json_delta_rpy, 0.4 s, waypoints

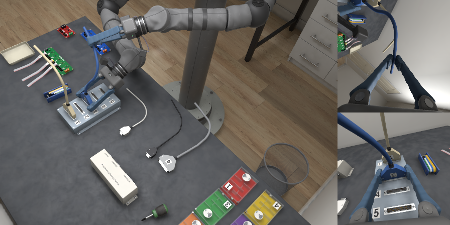R 625 -460 56, 65 -65 -40, -71 -71 0, 67. L 549 -426 302, 36 -90 -24, 59 3 81, 7. Camera 1351 -134 1073, -58 0 -82, -11 99 8

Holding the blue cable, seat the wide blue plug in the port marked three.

{"right": {"position": {"x": -0.3, "y": 1.2, "z": 1.5}, "rotation": {"roll": 0.1, "pitch": 0.1, "yaw": 0.0}, "grip": 0.65}, "left": {"position": {"x": 0.2, "y": 0.4, "z": 0.0}, "rotation": {"roll": 0.1, "pitch": 0.0, "yaw": 0.1}, "grip": 0.00}}
